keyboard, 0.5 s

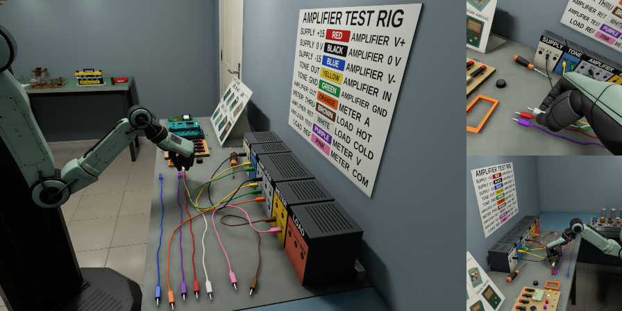R -183 517 954, -2 98 22, 100 2 3, 0, tips 19 41 149, 22 66 151, 8 53 76, -13 50 68. Base. Camera 576, 0 44 90, 100 -1 0

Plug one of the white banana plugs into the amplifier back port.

> a27 r23 s83 i1 e20 thumb 0 7 -4 index 1 -6 -3 ring -1 2 -1
